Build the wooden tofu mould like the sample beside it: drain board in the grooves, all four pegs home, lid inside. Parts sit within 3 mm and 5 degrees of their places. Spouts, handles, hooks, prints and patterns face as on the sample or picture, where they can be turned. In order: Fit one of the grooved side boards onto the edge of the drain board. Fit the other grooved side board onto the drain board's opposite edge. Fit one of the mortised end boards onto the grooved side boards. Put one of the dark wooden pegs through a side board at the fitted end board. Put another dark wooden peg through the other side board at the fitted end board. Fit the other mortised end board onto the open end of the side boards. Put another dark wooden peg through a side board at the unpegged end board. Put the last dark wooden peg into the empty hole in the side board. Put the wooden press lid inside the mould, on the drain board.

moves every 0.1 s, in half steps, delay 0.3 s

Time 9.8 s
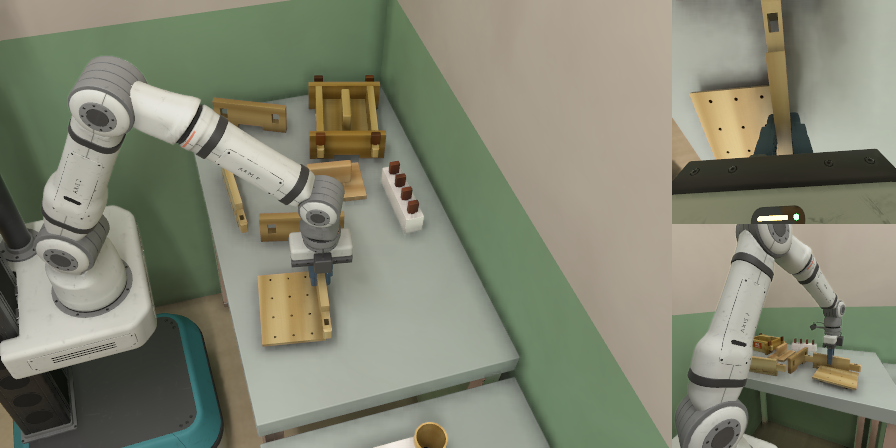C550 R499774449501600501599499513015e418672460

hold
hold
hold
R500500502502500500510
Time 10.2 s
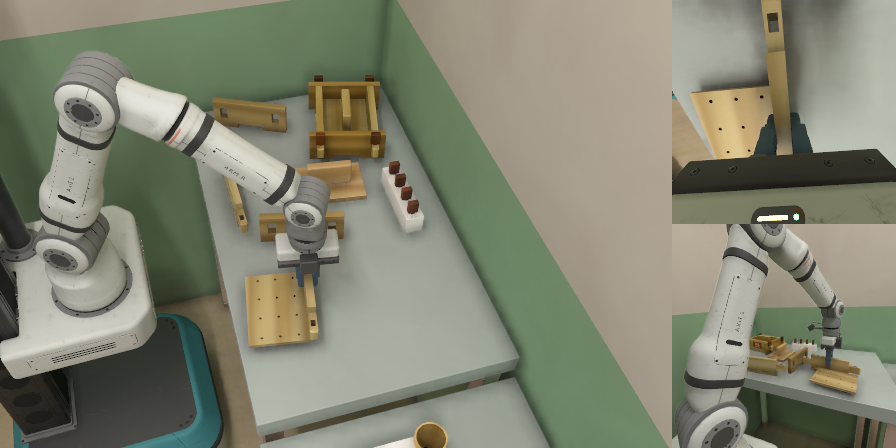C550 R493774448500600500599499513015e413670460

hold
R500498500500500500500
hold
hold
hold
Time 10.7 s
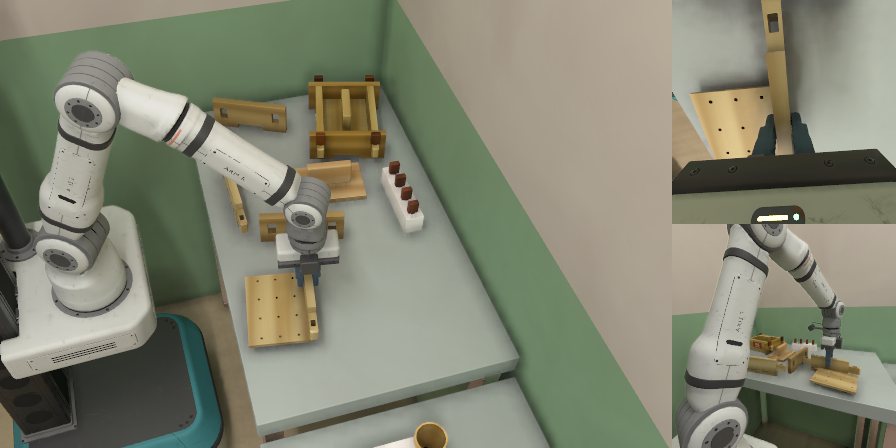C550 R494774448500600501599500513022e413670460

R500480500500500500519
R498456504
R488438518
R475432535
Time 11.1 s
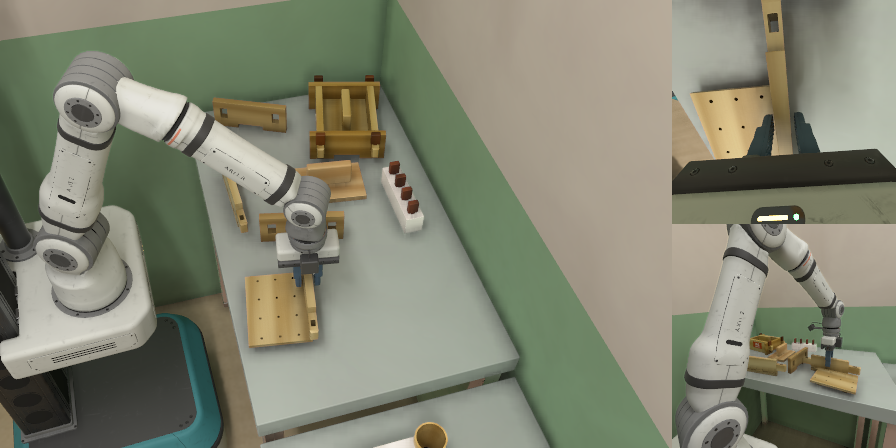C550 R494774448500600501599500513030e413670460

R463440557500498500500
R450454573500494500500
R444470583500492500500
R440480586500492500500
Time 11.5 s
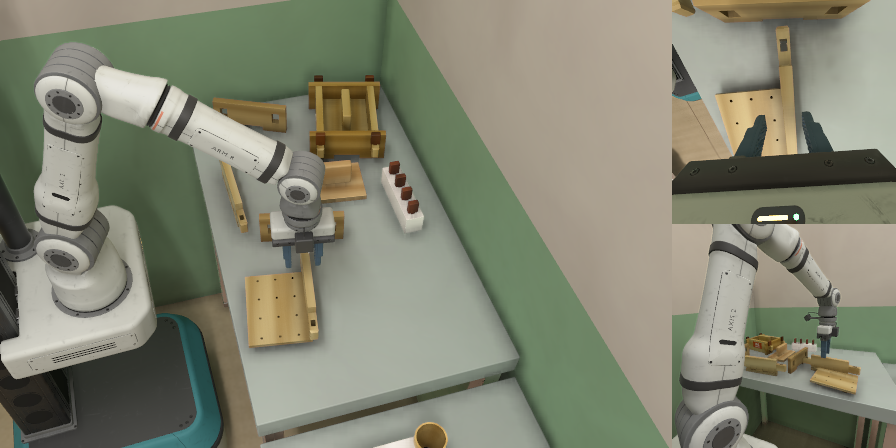C550 R490761453501600501599499513044e406668462

R438488588500492500500
R438494590500490502500
R438498590502490502500
R440502590502490500500
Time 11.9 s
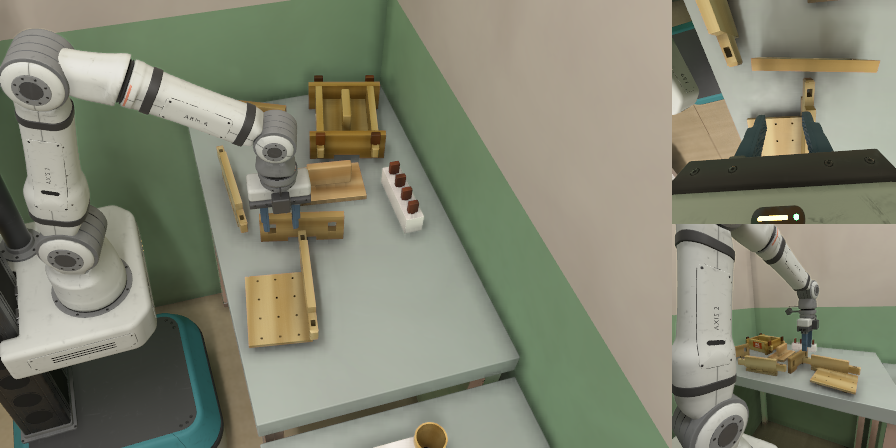C550 R479755470501600500598499518044e393665466

R440504590500490500500
R440506588500490500500
R440512588502492502500
R442518583502492502500
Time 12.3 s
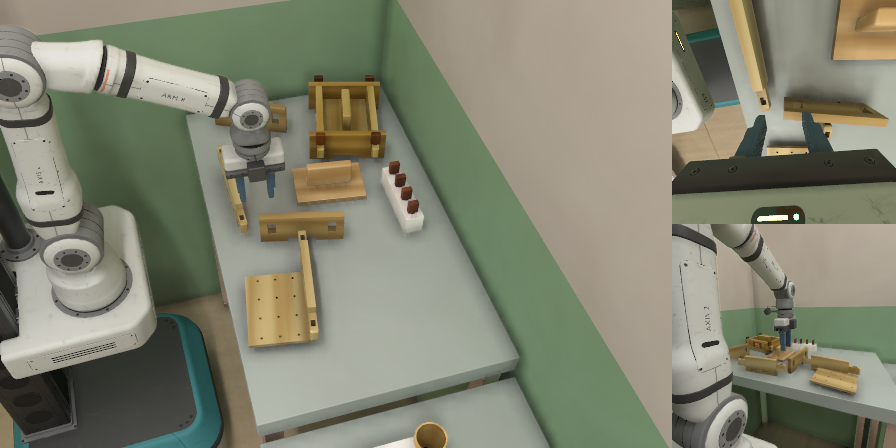C550 R466755488501600500597499525044e382664467

R456526565
R473528541
R487518520
R496506508
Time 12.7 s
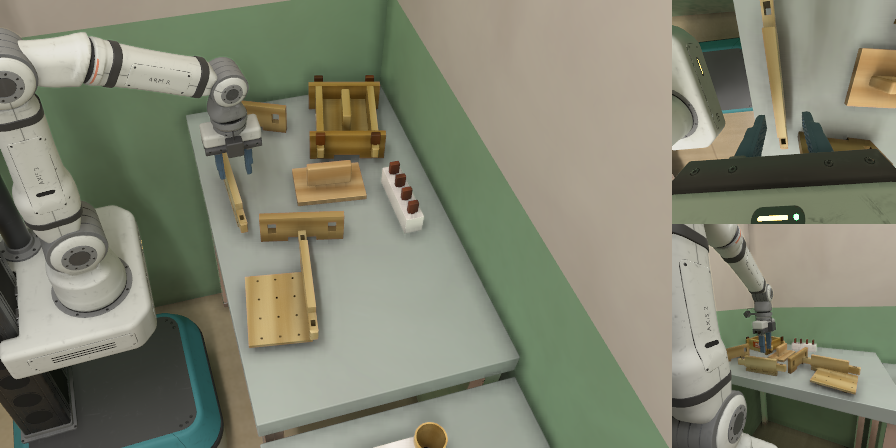C550 R454758506501600500595499531044e378664465

hold
hold
hold
hold
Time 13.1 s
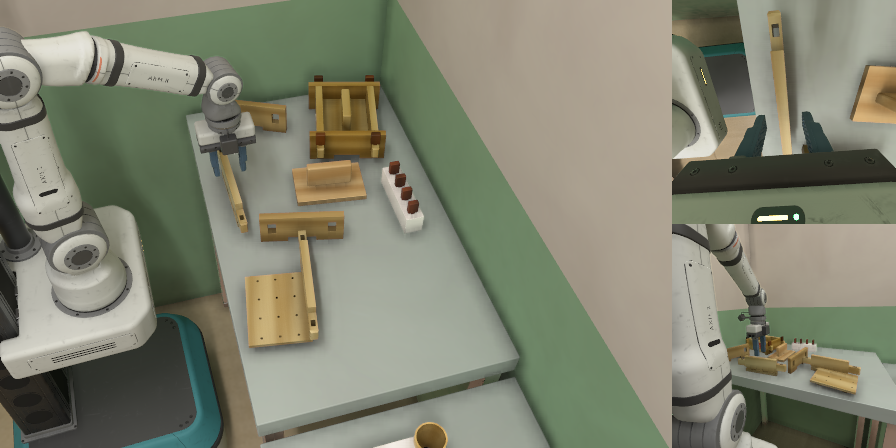C550 R451761510500600500595500531044e379664466

R498516500
R498534502
R498550502
R498552500500500498484
R498544498
R498530500
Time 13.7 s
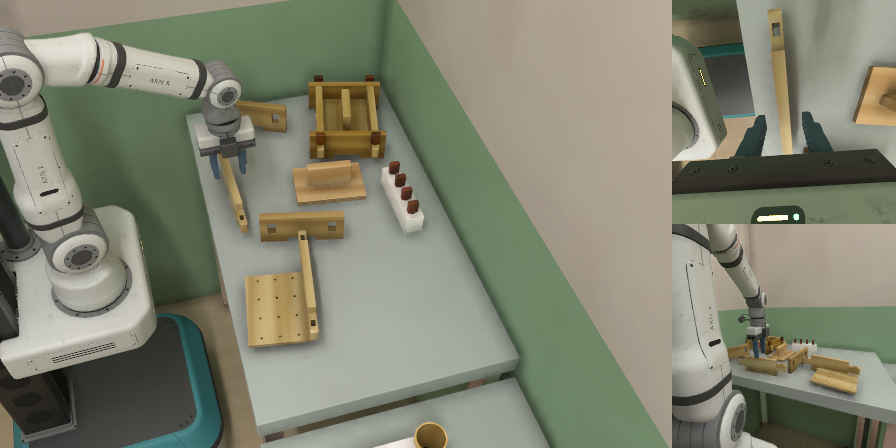C550 R451764510500600500595500531044e380664467

R500516500
hold
hold
R500500500500500500472
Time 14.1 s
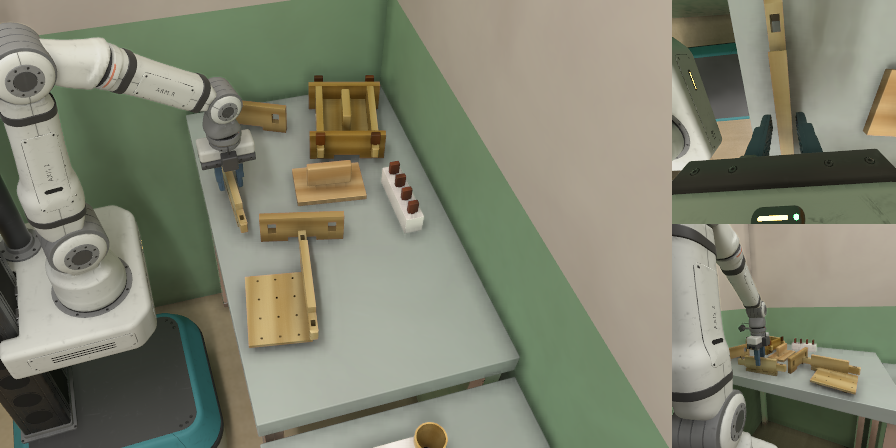C550 R451773510501600500595499531028e384664469

hold
hold
R500498500
hold
hold
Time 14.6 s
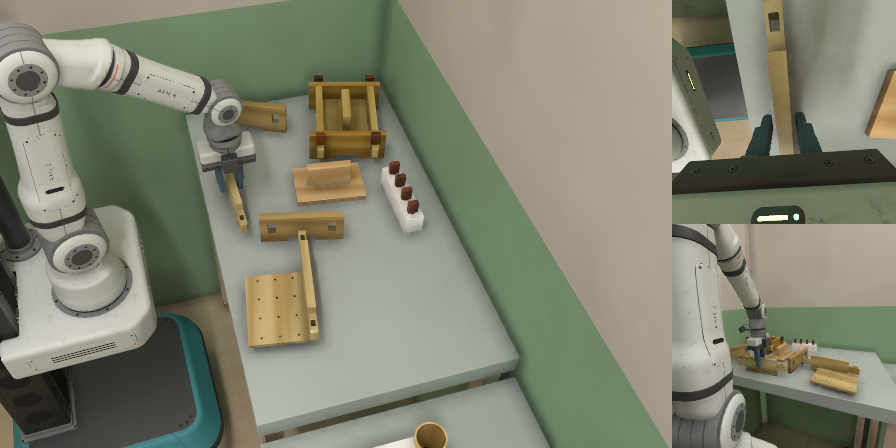C550 R451774510501600500595499531028e384664469

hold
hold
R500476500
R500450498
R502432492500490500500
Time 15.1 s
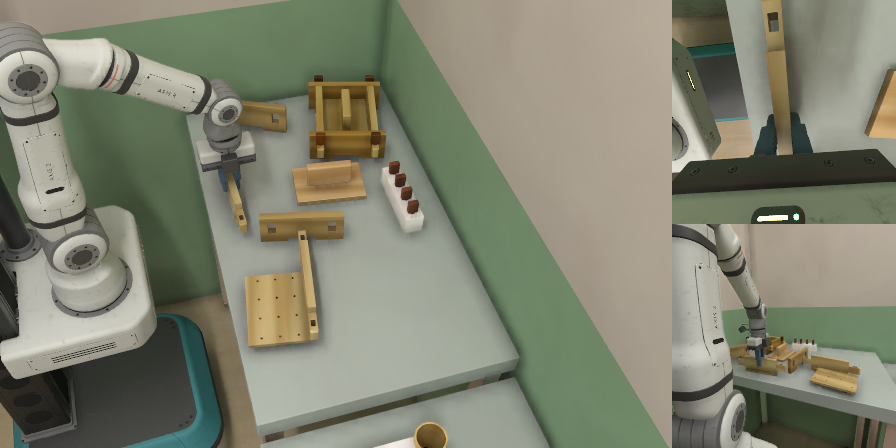C550 R451774510501600500595499531015e384664469

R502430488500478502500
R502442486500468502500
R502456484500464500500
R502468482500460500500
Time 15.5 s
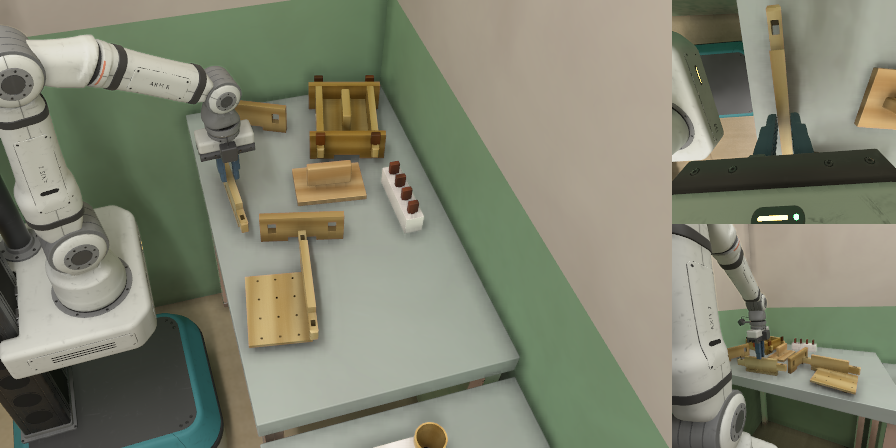C550 R451764509501600500594499535016e380664466

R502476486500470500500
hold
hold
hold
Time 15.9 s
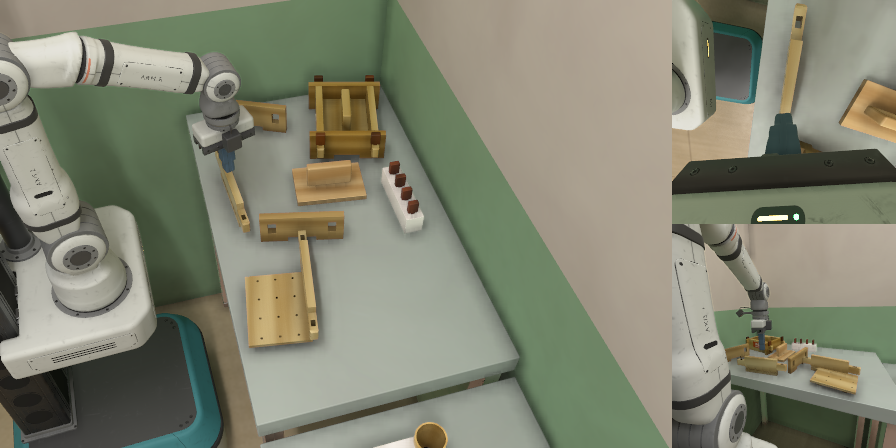C550 R452755505500600501581499558000e375664464

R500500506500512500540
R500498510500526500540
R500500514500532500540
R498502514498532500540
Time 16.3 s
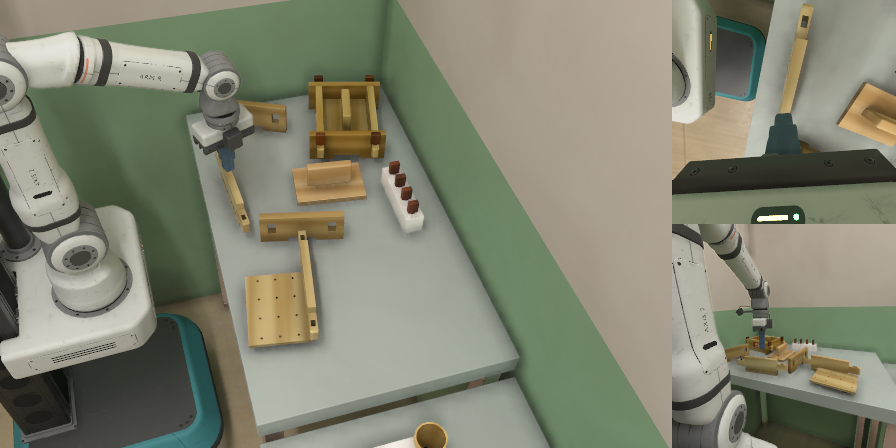C550 R452754505500600501580499560000e374664463

R498510514498528500500
R498518514500520500500
R500528510500510500500
R500534506
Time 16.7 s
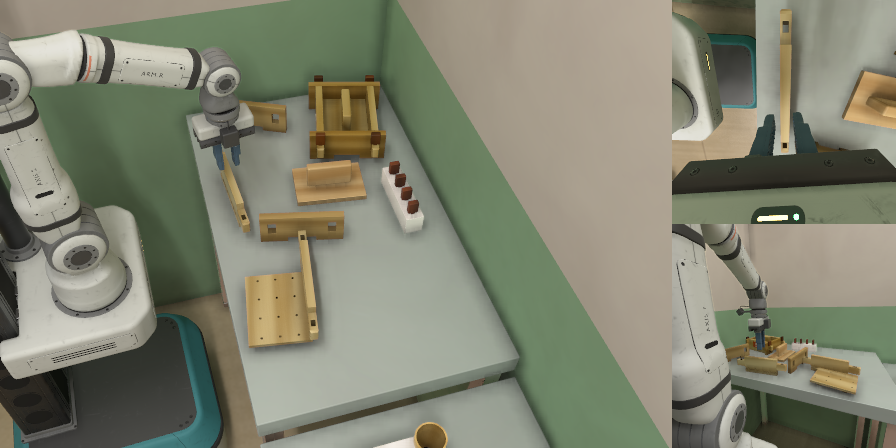C550 R451755508500600500591500541027e375664464

R500526502
hold
hold
hold
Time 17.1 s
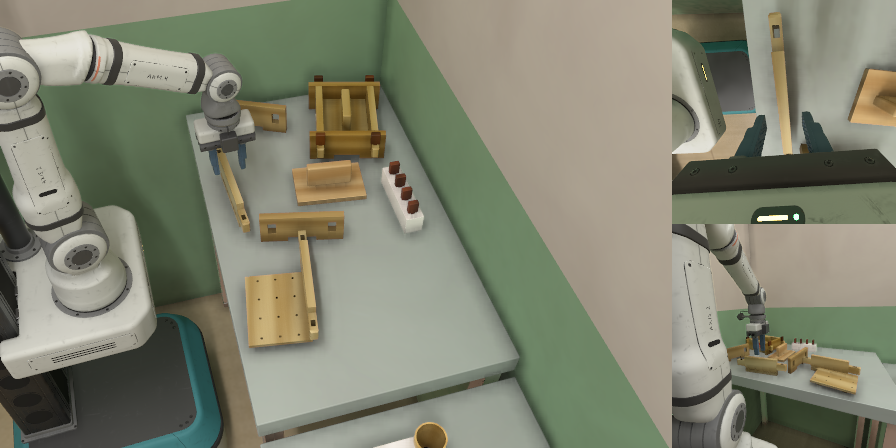C550 R451761510500600499594500535044e378664465

R500516500
R498534500
R498552500
R500554500500500498484
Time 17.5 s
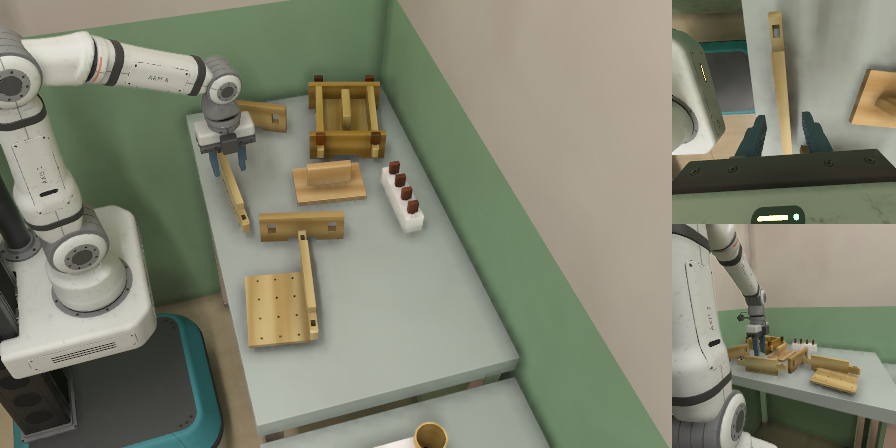C550 R451761510500600500594500535044e379664466

R500546500
R500532500
R500516498
hold
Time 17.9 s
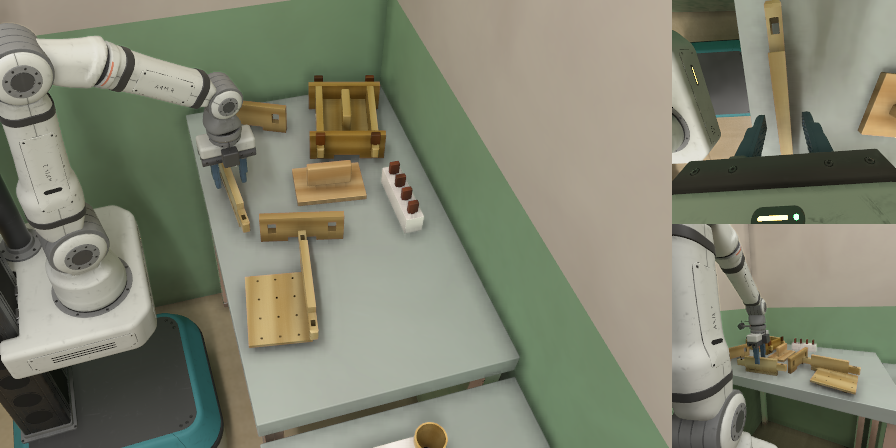C550 R451771510501600500594499535044e383664468

hold
R500500500500500500472
hold
hold
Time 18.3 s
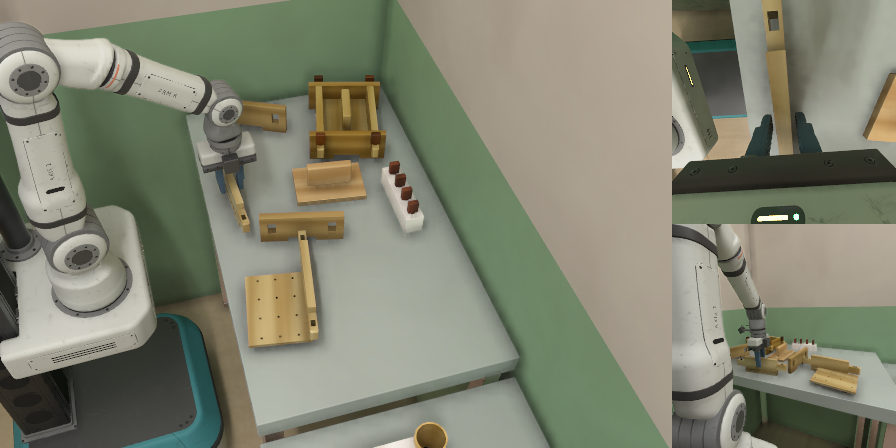C550 R451774510501600500594499535028e385664469

hold
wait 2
R500476500
R500452498
R500432494502490500500
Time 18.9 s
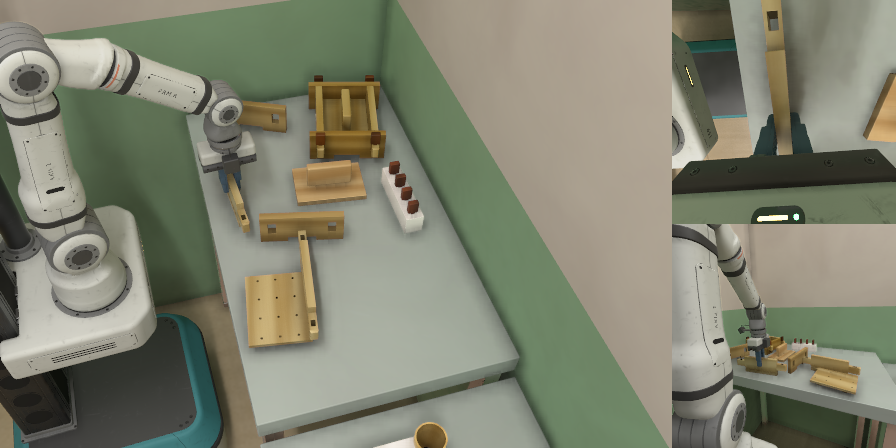C550 R451774510501600500594499535015e385664469

R502430488500480500500
R502440486500470500500
R502454484500464500500
R502466482500460502500
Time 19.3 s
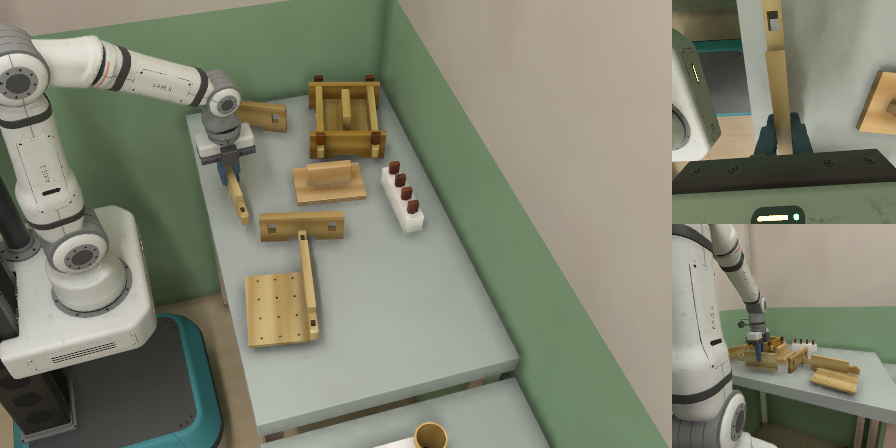C550 R451766509501600500593499537015e380664467

R503468480500460502500
R503470480500460500500
R503472476500460498500
R503476474500460500500
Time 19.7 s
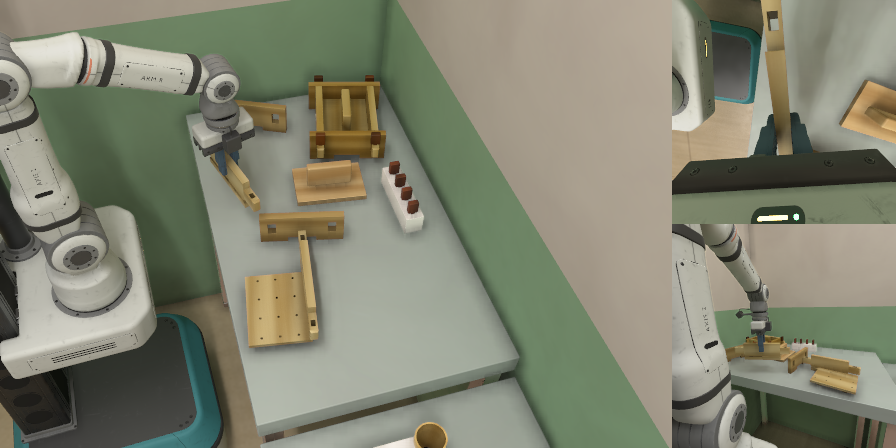C550 R452756506501600500581499558015e375664464

R505478472500462500500
R505480470498462500500
R503480468498460500500
R503484466500460500500
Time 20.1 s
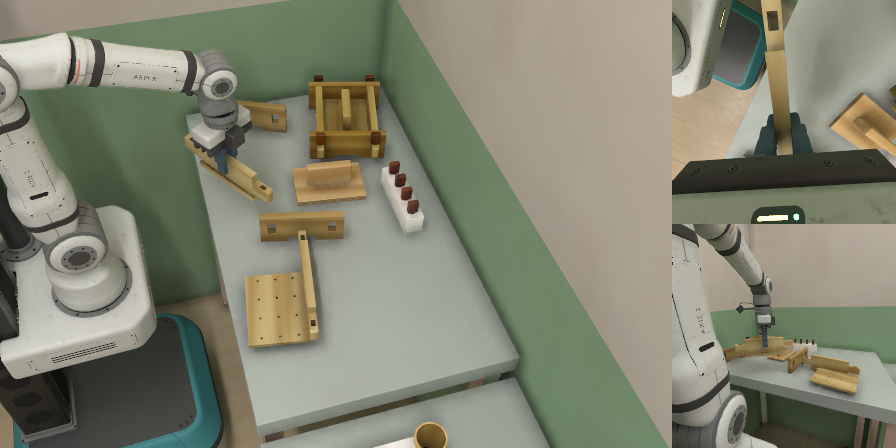C550 R452751501501600501561499579015e371665462

R505486466500462500500
R505488464500462500500
R505490464500460500500
R503492464500460500500
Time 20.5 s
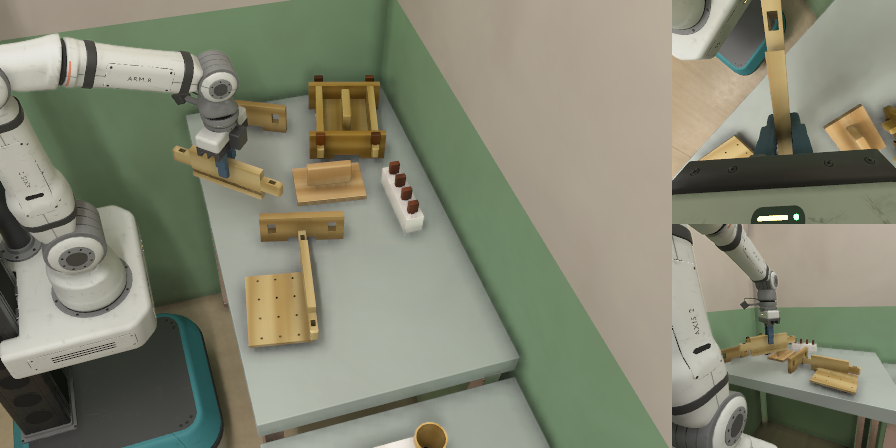C550 R453747494501600500537499593015e369665462

R503492464498460500500
R505494464498460500500
R505496464500460500500
R505498464500462498500
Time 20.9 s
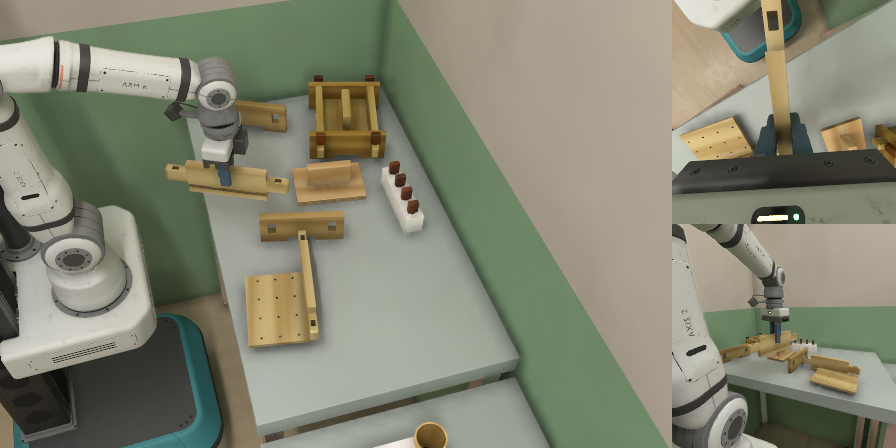C550 R454745487501600501510499600015e366665462

R503498462500462498500
R505498462500460500500
R505500464500460500500
R505502464498460500500
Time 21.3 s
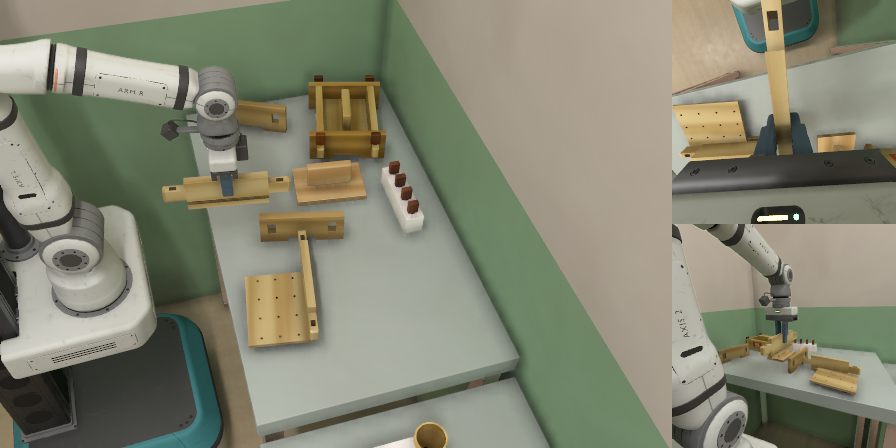C550 R455744480501600501482499598015e365665463

R503502464498460500500
R505502462500460500500
R505504464500462500500
R503506464500462500500
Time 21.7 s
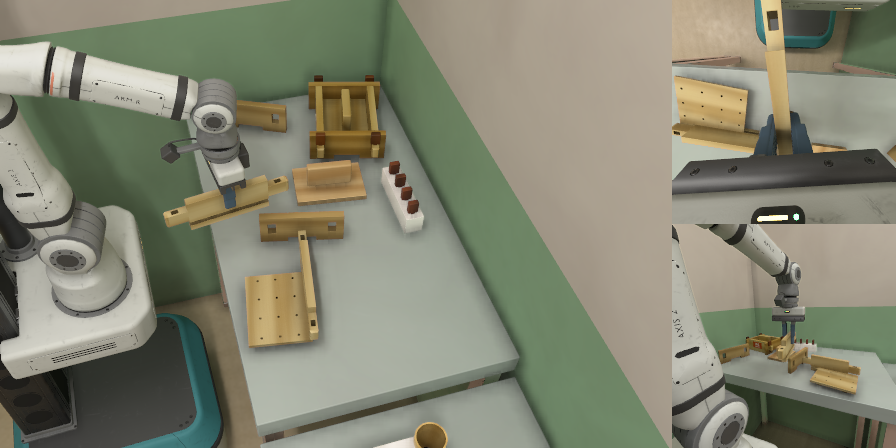C550 R456744472501600501455500589015e365665465

R503506464500460500500
R505508464500460500500
R505510464498460500500
R503512464498460500500
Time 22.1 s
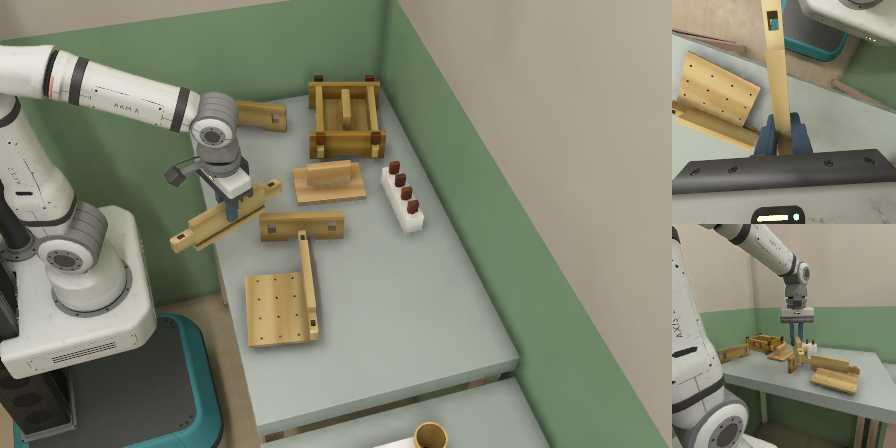C550 R456745465500600501432500573015e366665466

R503512466500460498500
R505516468500462498500
R505518470500462500500
R503522470500460500500
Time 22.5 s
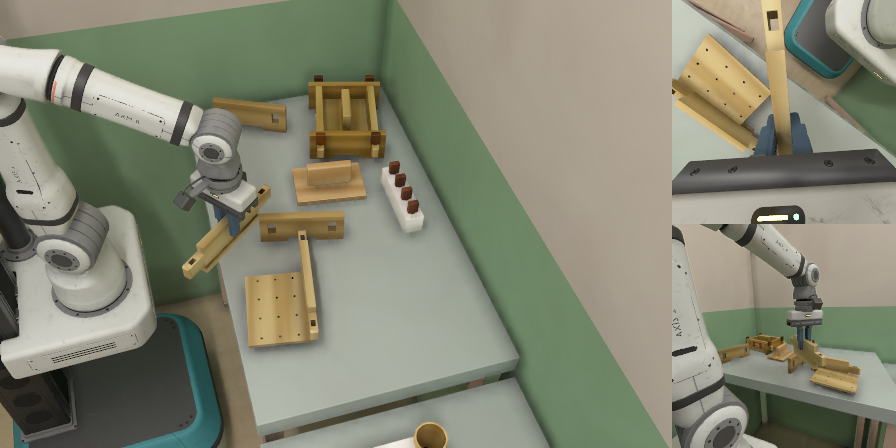C550 R457747457500600500414500551015e368665467

R503524472500460500500
R503526476500460500500
R503530478500462500500
R501538480500462500500
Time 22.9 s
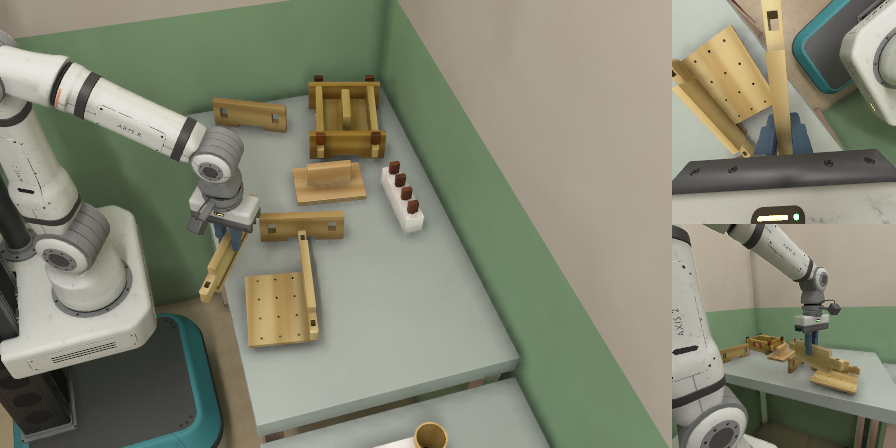C550 R458751451500600501403500525015e371665467

R501548480498466500500
R502554486498478500500
R500552492500490500500
R500532496
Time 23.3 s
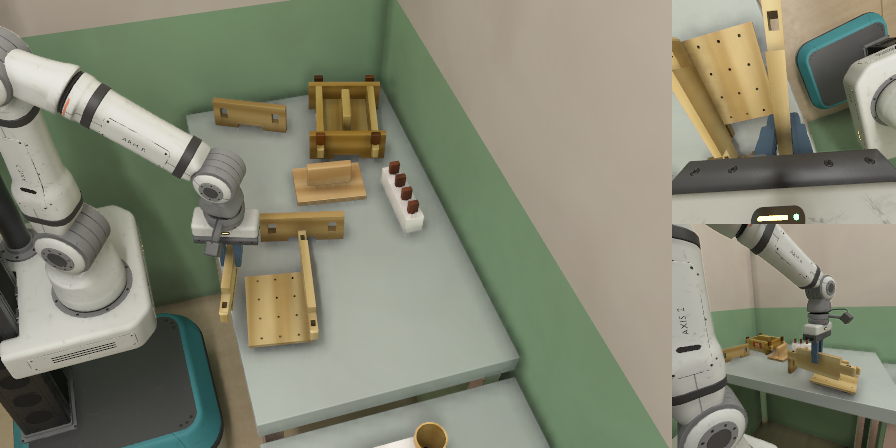C550 R459758446500600501400500498015e376664467

R500512498
hold
hold
R502516502500500498500
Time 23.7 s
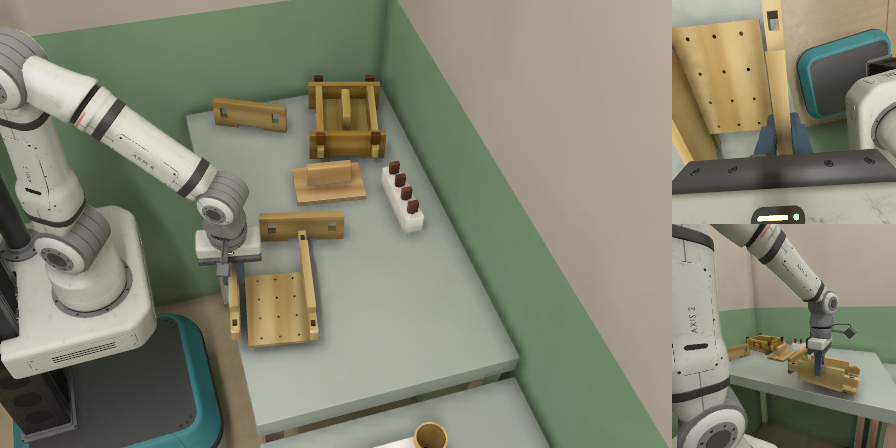C550 R459768444500600501401500487015e381664465

R506532502
R506534502
R506520502
R508510502
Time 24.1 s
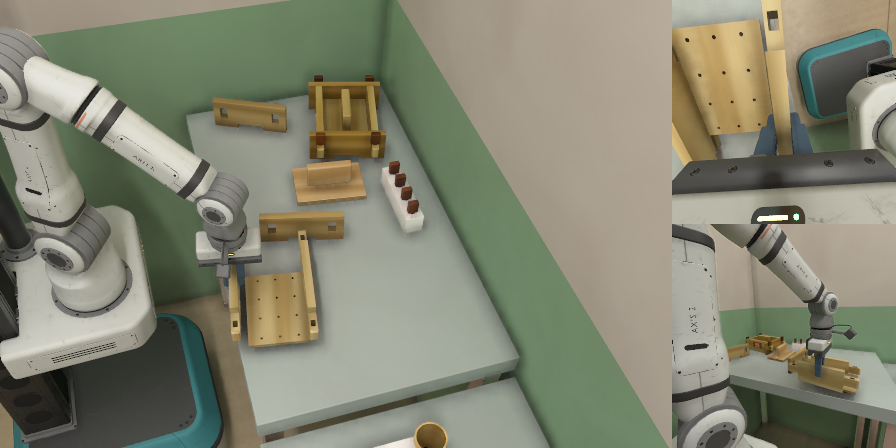C550 R459769444500600501401500487015e382664465

R512504502
R514502500
R512502502500500500500
hold
